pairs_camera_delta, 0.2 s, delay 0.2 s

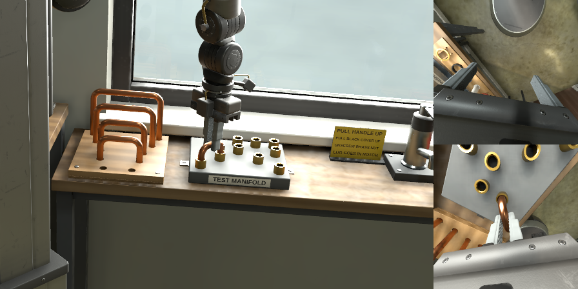R -11 -2 1532, -9 91 41, 72 35 -61, 14. L -582 -122 1105, -9 91 41, -68 25 -69, 110. Camera 1445, 9 -91 -41

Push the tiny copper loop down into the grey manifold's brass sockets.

R: position x=+0 y=+2 z=+0 grip=+18 | L: position x=+0 y=+0 z=+1 rotation rx=+0.0 ry=-0.1 rz=+0.0
